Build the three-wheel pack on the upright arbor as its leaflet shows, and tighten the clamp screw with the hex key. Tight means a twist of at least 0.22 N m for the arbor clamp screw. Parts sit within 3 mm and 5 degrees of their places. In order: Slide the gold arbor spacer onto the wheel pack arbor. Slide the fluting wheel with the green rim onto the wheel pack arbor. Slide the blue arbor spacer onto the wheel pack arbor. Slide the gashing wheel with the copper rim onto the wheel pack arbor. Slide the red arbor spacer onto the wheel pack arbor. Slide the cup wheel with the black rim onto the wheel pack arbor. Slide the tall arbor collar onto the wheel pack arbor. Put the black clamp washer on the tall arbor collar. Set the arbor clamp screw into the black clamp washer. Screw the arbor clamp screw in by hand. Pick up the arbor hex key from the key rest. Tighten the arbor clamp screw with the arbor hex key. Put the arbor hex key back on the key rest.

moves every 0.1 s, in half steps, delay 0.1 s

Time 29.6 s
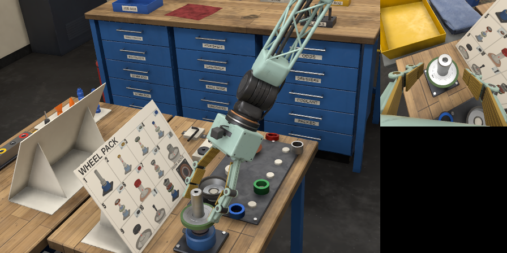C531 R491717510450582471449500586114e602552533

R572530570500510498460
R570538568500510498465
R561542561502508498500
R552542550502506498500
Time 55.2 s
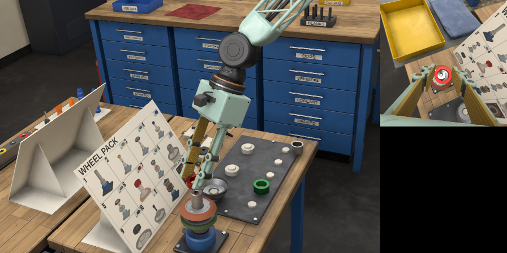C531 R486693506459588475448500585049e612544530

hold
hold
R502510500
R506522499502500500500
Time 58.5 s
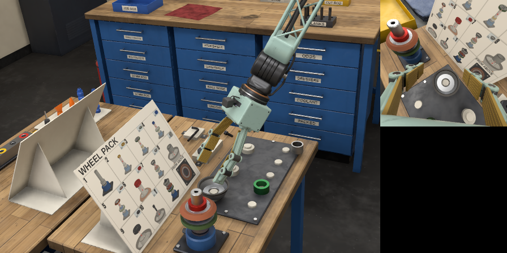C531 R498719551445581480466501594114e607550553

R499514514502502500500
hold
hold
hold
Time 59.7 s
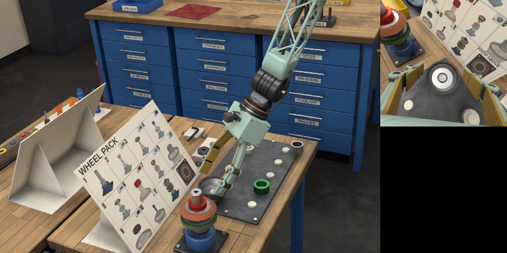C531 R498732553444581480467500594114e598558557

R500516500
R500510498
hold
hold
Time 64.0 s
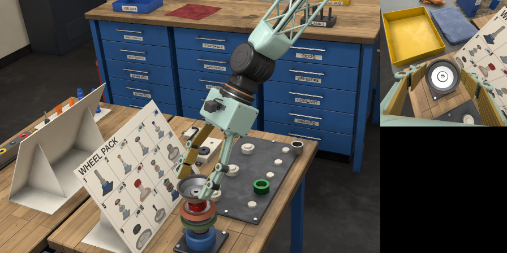C531 R487699506450581469447500585099e611545532

R502522500500500500515
R502510500
hold
hold
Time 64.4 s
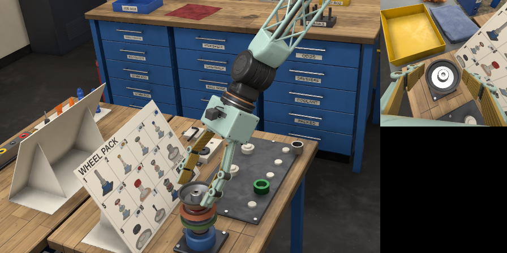C531 R487703506450581469447500585114e608547532

hold
hold
R504488504
R511476509
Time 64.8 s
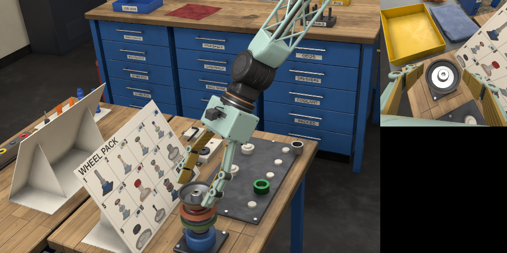C531 R487703506450581469447500585114e608547532

R528464526500502500500
R544466544500506500460
R560484565500510498460
R565508577502510498460
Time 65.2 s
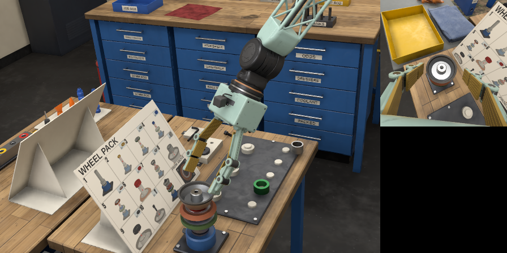C531 R494696512449580470450500587109e615542534

R567528585502512496460
R569530584500514496467
R571530584502514496500
R571530584502516496500
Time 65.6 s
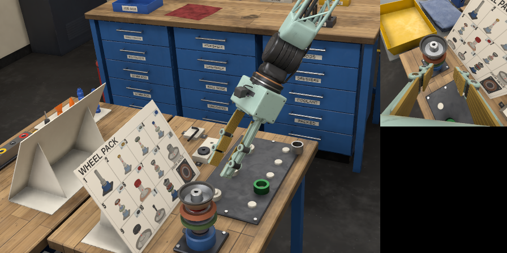C531 R508701529447581475458501591056e622538541

R571528584502516496500
R571530584502518496500
R571532584503518494500
R571532582503518494500
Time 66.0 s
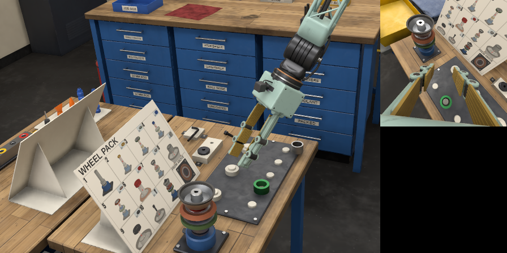C531 R522706547445581481469502595056e626535549

R571530584503518494500
R569530584501520494500
R569528584501520494500
R569528584504518496500
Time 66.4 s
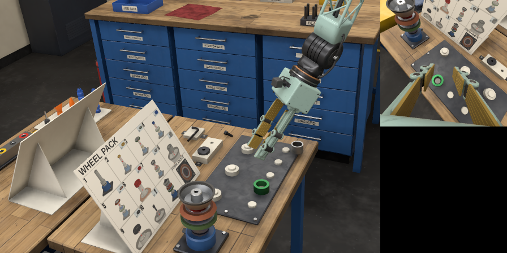C531 R535711562445582487480502598056e630535557

R569528584504518496500
R569528584504518496500
R568528587503518494500
R568528587502516496500
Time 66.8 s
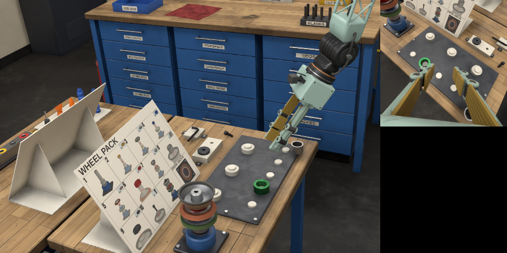C531 R552717582445583495494502600056e633535567

R567528585502516496500
R568528587504514496500
R563524579504512496500
R554520572504510496500
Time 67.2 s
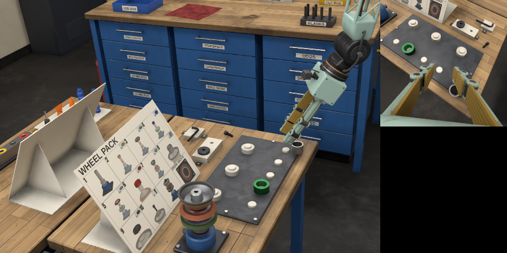C531 R566723599445584500503501600056e636537580

R538516551502508496500
R525510530
R511506515
hold
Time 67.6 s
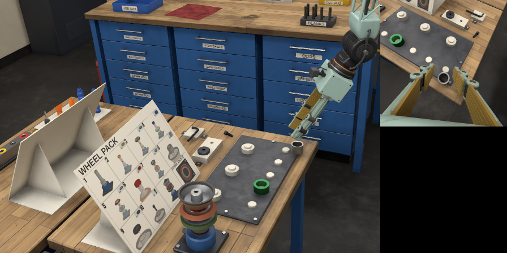C531 R573726608446584502507502600056e639539589

hold
hold
R498510500
R498524502502500500500
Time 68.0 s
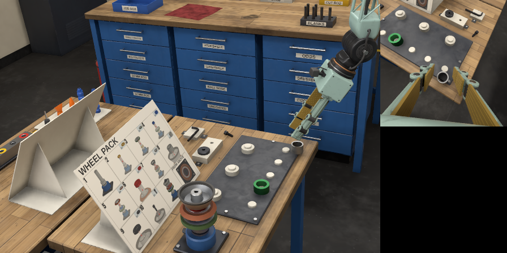C531 R573726608447585503508501600056e639539589

R498544502
R498552500502500500500
R498546500
R500532500
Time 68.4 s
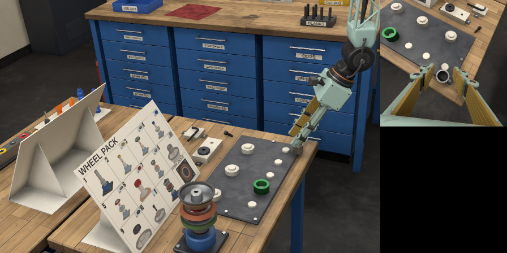C531 R573735609447585504507500600056e632545594

R502520500
R500516502
R500510500
hold
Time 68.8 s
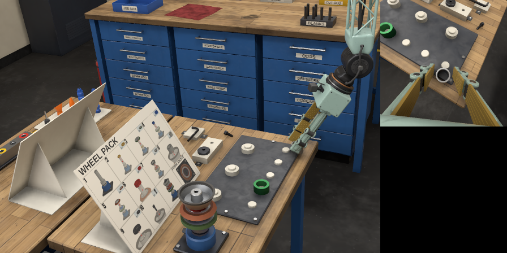C531 R573739609447585504507500600056e628550597

hold
R500500500502500500473
hold
hold
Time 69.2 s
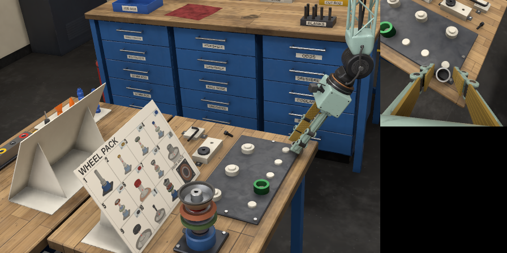C531 R573739609447585505507499600052e627550597

hold
hold
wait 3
R500488500
R498472500
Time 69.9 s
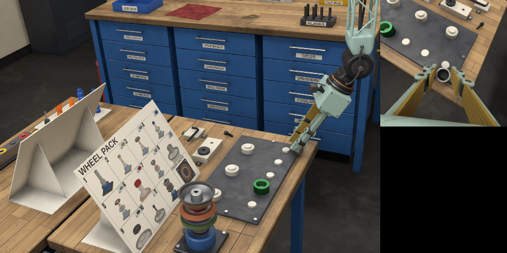C531 R573739609447585505507499600040e627550597

R496444494
R489426485500496500500
R471422462500492498500
R453432444498488500500
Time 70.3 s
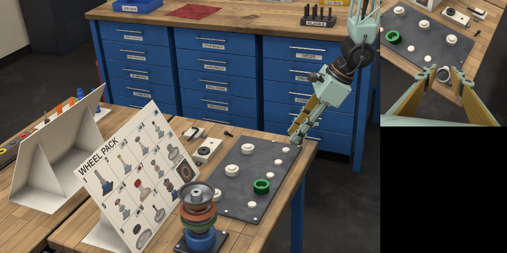C531 R572729607447585505507499600040e635542590

R438450427498488500500
R433460421498486502500
R431466416498484502500
R431466418498484502500
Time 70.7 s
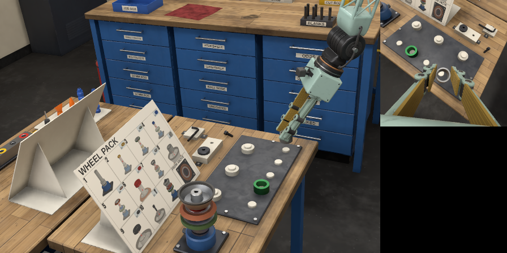C531 R559717592448586500498498600040e638534574

R433466417498484502500
R431468418498482502500
R431466418496482504500
R431464416496482504500
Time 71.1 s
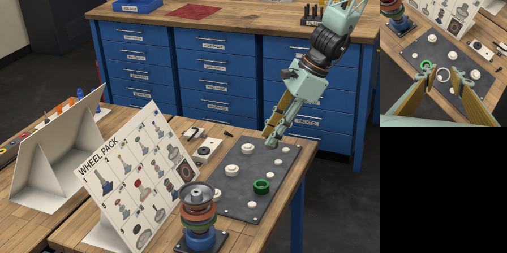C531 R546711577449586496488498599040e636532562

R433466417496482502500
R431466418496482502500
R431466418496482502500
R431464418498482502500
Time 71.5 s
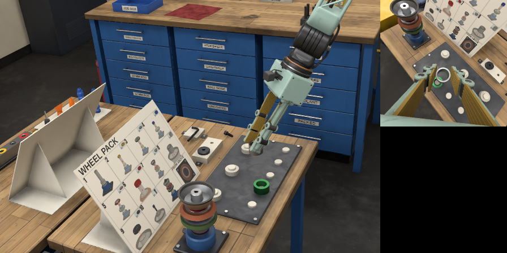C531 R532704560450586489477499597040e634531553

R431464418498482502500
R431464418498482502500
R431464418496484502500
R431464418496484502500
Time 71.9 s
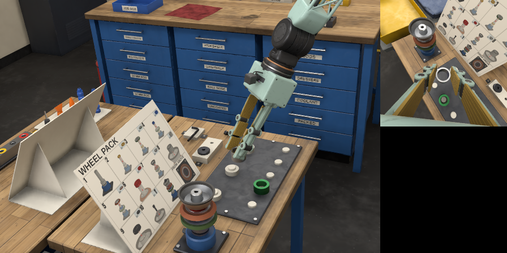C531 R516697541452586483463499593040e631532545

R431466418496484502500
R429472418496486502500
R429478416498486504500
R429484414498488504500
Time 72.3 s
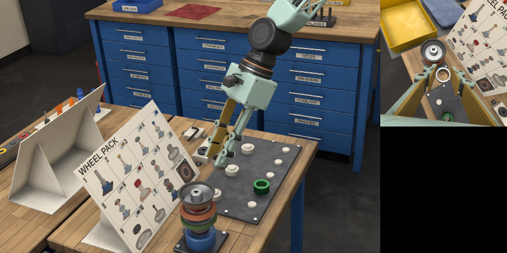C531 R502691525455586477454500589040e625535539

R433494419496490504500
R442502429496492502500
R460504449496494504500
R475502468
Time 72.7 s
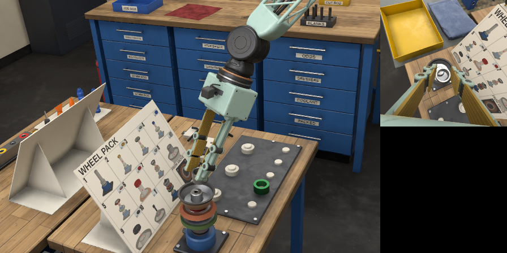C531 R488690509456586474448499586040e617541532

R489500485
hold
hold
hold
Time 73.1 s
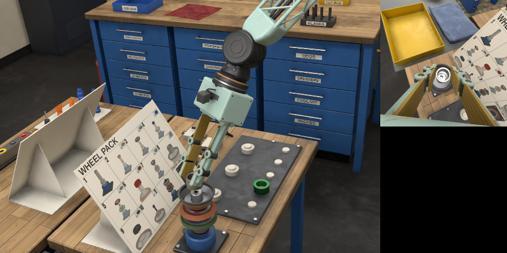C531 R486691506455585473448499585040e614542530

hold
hold
R502506500
R502516500
R502522498
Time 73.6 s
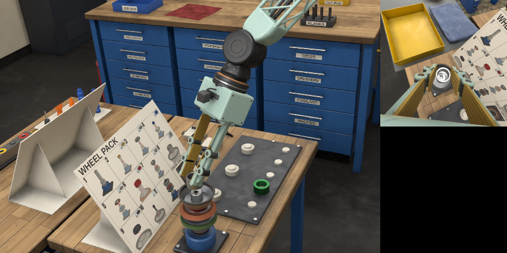C531 R486691506455585473448500585040e614542530

R502522498
R504518498
R502518500
R502524500
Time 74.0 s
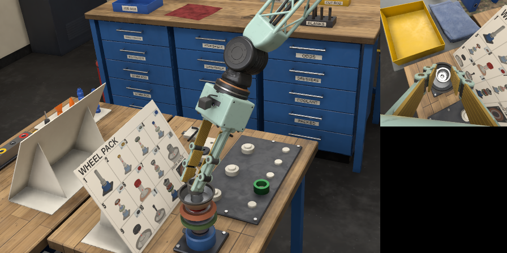C531 R487695506455585473448500585040e612544530

R500530500
R500528500
R500518502500500500510
R502508502500500500509
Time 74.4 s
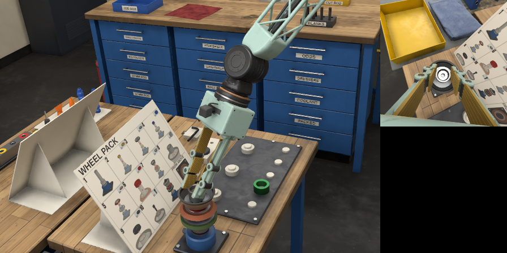C531 R487701506455585473448500585040e609546530

hold
hold
hold
hold
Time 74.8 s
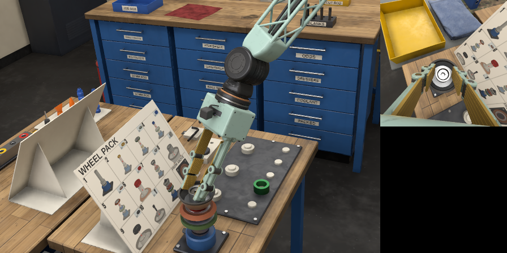C531 R487702506455585473448500585050e609547530

R504488502
R509476509
R515462533500502502500
R517462561500504502509
